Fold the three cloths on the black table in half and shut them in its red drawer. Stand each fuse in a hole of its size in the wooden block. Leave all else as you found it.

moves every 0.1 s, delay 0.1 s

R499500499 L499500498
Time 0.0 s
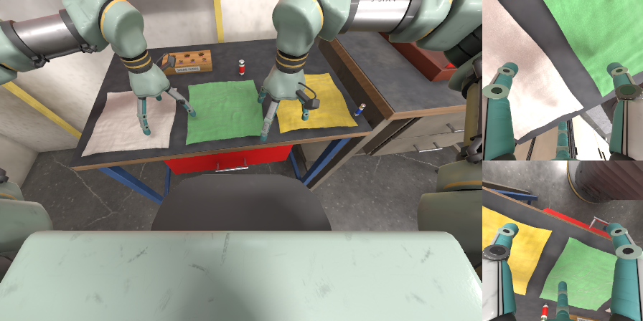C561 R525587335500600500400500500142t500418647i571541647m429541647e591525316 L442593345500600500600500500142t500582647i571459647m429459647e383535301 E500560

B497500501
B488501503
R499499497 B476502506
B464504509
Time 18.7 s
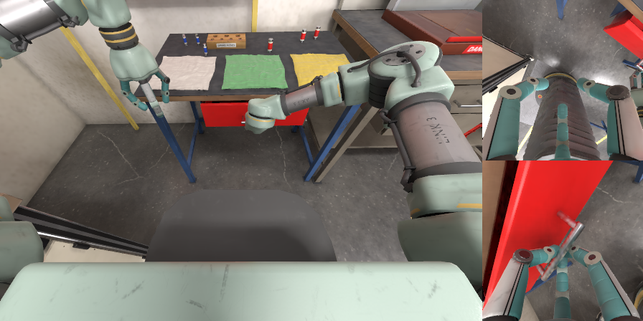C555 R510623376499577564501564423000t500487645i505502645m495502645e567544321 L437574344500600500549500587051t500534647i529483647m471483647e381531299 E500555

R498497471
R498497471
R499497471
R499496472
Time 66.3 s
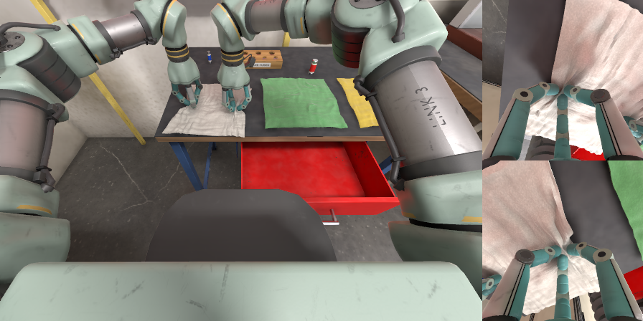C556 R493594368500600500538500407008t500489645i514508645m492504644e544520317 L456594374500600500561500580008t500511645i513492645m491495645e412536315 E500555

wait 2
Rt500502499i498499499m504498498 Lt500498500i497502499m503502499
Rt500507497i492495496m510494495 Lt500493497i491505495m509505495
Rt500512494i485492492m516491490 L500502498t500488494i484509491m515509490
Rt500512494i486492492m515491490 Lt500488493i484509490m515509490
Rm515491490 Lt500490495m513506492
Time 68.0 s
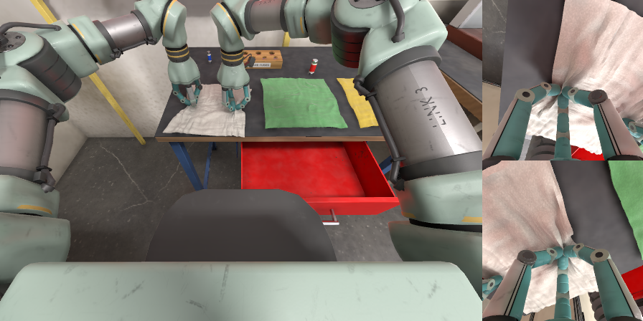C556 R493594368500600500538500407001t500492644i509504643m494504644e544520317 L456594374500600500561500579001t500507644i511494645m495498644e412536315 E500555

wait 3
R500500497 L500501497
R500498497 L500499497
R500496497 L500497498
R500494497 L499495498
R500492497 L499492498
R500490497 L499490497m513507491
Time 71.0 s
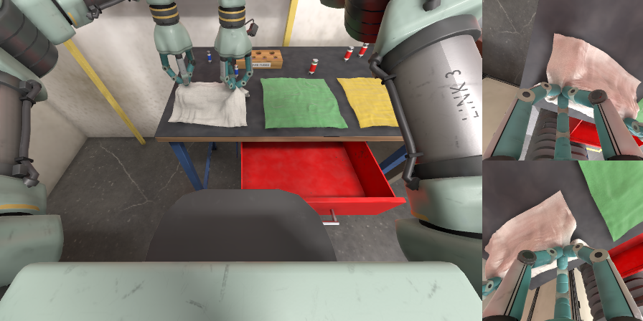C556 R494572368500600500540500408000t500492644i509504643m494502644e542510313 L456572373500600500560500580001t500507644i511494645m495498644e414523313 E500555

R503474496500497500500 L499473493500497500500
R503473495500497500500 L499473492500496500500
R503474494500496500500 L499473491500496500500
R504476494500496499500 L499475490500496500500
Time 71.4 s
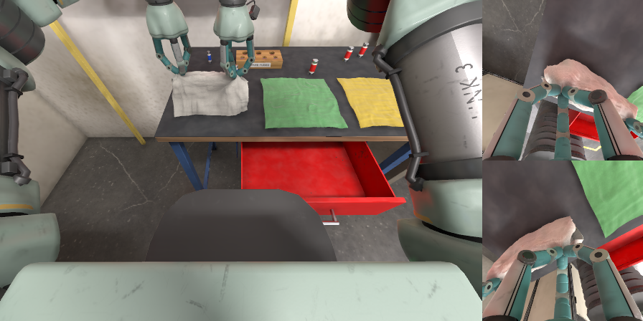C556 R495563368500600500543500410000t500492644i509504643m494502644e540506310 L455563371500600500557500582001t500507644i511494645m495498644e415517311 E500555

R505478493500496499500 L500477489500496500500
R506481491500496499500t500511494i488495493 L502480486500495500500t500489494
R508484489500496500500 L503483484500495500500
R508488488500496500500 L504487484
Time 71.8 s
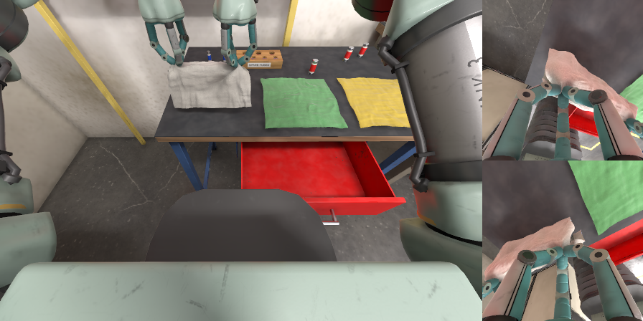C556 R496556367500600500547500412000t500492644i510504643m494502644e539503308 L456556369500600500553500585001t500508645i511495645m495498644e416512309 E500555

R507492489 L503491486500497500500
R505496491m515493491 L502496490i484508490
hold
hold
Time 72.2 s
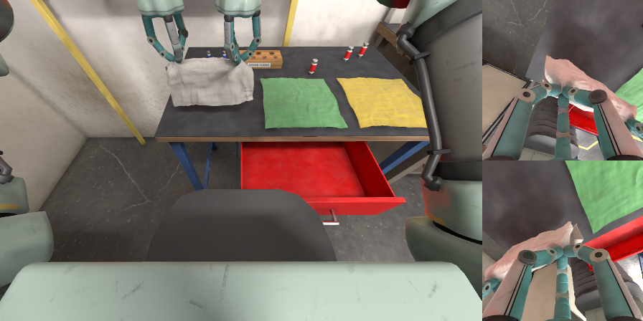C556 R498552365500600500550500413000t500492644i510504643m494502644e542500307 L457552365500600500550500586001t500508645i511495645m495498644e415510308 E500555

hold
hold
hold
hold
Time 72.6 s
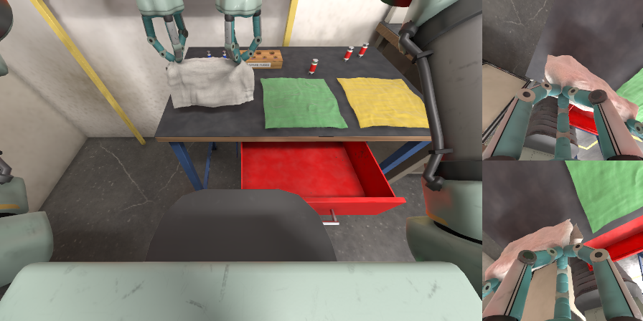C556 R498552365500600500550500413000t500492644i510504643m495502644e542499306 L457552365500600500550500586001t500508645i511495645m495498644e415510307 E500555

hold
hold
hold
hold
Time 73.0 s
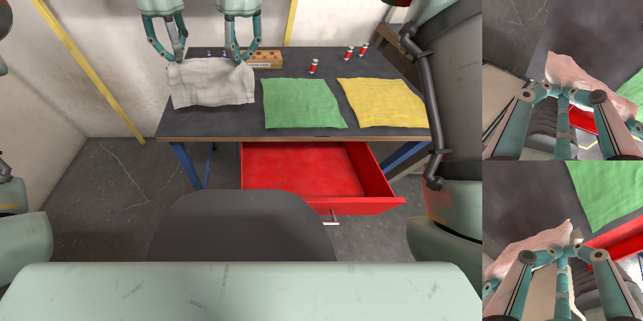C556 R498552365500600500550500413000t500492644i510504643m495502644e542499307 L457552365500600500550500586001t500508645i511495645m495498644e415510307 E500555

hold
hold
hold
hold
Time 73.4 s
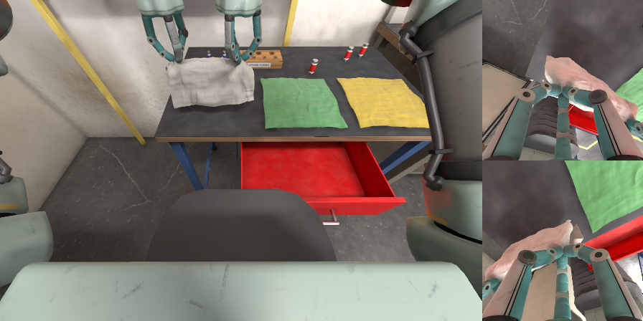C556 R498552365500600500550500413000t500492644i510504643m495502644e542499306 L457552365500600500550500586001t500508645i511495645m495498644e415510307 E500555

hold
hold
hold
hold
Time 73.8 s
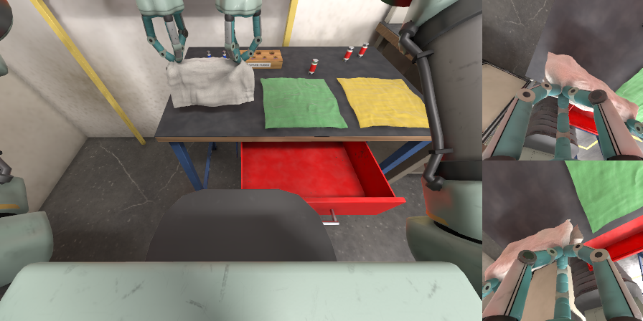C556 R498552365500600500550500413000t500492644i510504643m495502644e542499306 L457552365500600500550500586001t500508645i511495645m495498644e415510307 E500555

hold
hold
hold
hold
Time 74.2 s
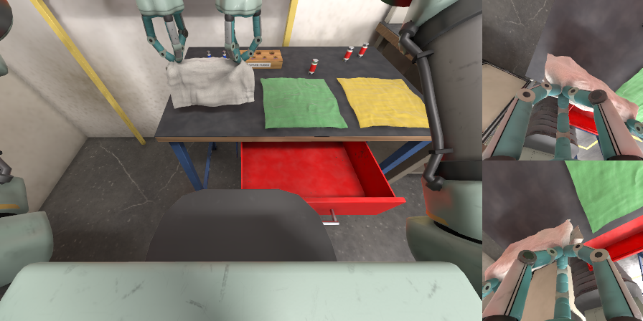C556 R498552365500600500550500413000t500492644i510504643m495502644e542499306 L457552365500600500550500586001t500508645i511495645m495498644e415510307 E500555

hold
hold
hold
hold
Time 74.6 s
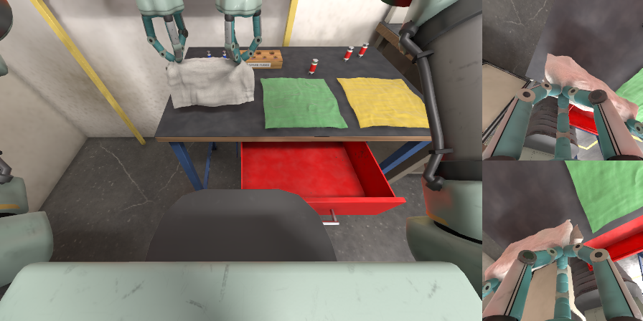C556 R498552365500600500550500413000t500492644i510504643m495502644e542499306 L457552365500600500550500586001t500508645i511495645m495498644e415510307 E500555

hold
R503503493 L501502493
R505504487 L503502487
R509504479501500500500 L507503479
R511504472 L510503472
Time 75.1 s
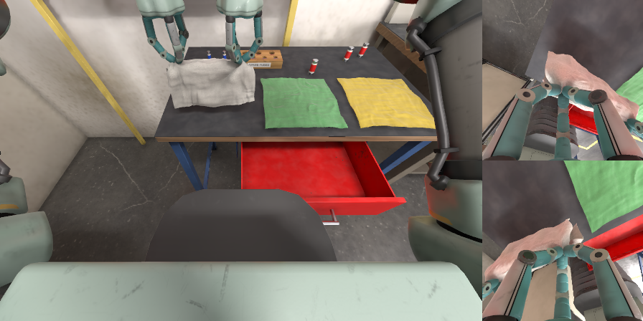C556 R499553363500600500550500413000t500492644i510504643m495502644e544498306 L458552363500600500550500586001t500508645i511495645m495498644e414510307 E500555

R514503466 L513504466
R515504461 L515504461e496511504
R516504459 L515505459
R517505458 L515505458
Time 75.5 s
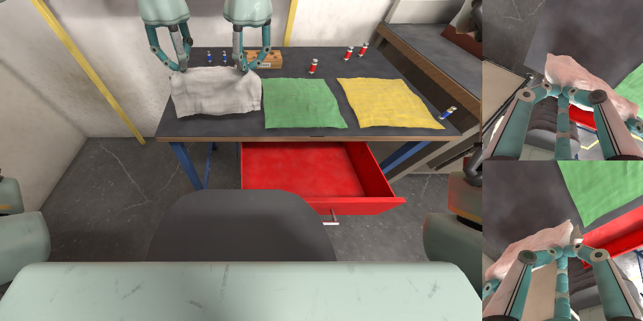C556 R503553353500600501550501413000t500492644i510504643m495502644e555494303 L463553353499600501550500586001t500508645i511495645m495498644e410510306 E500555

R517505458 L516505458
R517505457 L516504457
R517505457 L517504457499500499500
R517505457e526498491 L516504457
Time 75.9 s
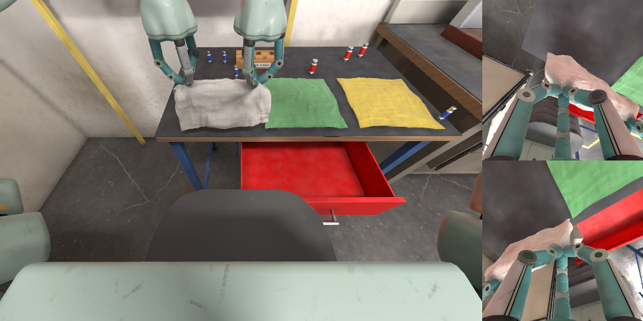C556 R509554341500600501550501413000t500492644i510504643m495502644e566490299 L468554341499600501550500586001t500508645i511495645m495499644e407512306 E500555

R517505458 L516505457
R517505458 L516505458
R516505460 L516504460
R514504463 L514504463
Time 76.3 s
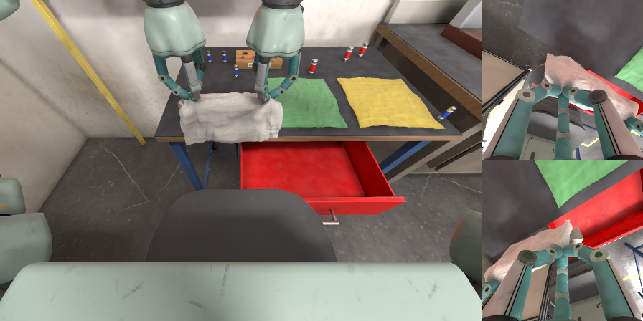C556 R514556328500600501550501413000t500492644i510504643m495502644e576488294 L473555328500600500550500587001t500508645i511495645m494499644e407514306 E500555

R511504469 L512503469
R509503476 L508503475
R505502484 L505502484
hold
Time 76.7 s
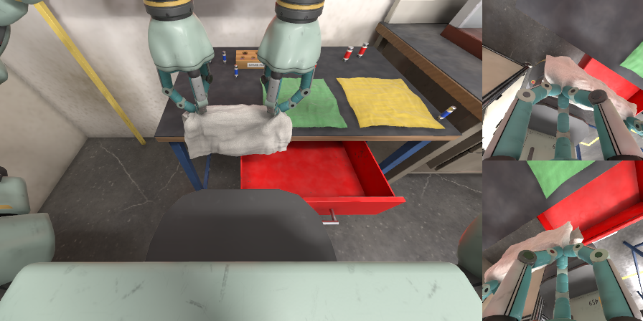C556 R518556319500600501550501413000t500492644i510504643m495502644e582487291 L477556319500600500550500587001t500508645i511495645m494499644e409515308 E500555

R500501495 Lm514506491
hold
hold
hold
